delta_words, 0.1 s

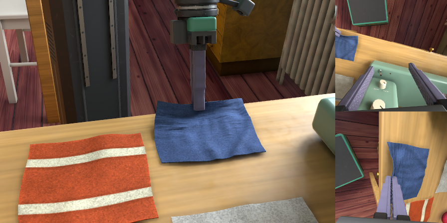R 63 385 547, 6 93 -37, 18 -38 -91, 2. L 298 225 576, 0 100 0, 84 0 55, 80. Camera 409, 2 60 80, 100 -3 0

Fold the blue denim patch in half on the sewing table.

R right 2 up 12 near 14 tipaway 8 tipleft 1 close 2 L right 0 tipaway 0
